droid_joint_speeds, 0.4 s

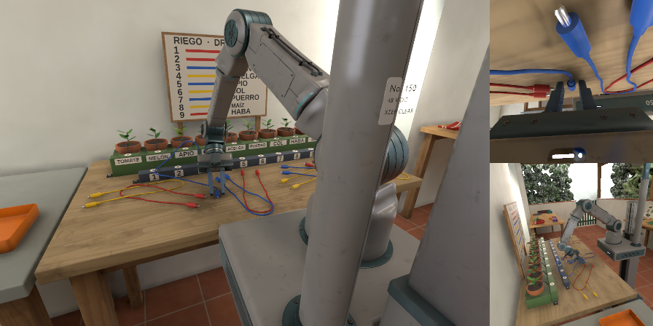R joints -16 51 -2 97 19 76 12, 422 166 16, -70 11 -70, -16 -99 0, 25. Torso joints 507. Base. Camera -228 299 367, 88 -30 -36, -32 -95 1

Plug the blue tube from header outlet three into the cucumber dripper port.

[0.00, -0.01, 0.00, 0.01, 0.00, -0.01, 0.00, 1.00, 0.000, 0.000, 0.000, 0.000]
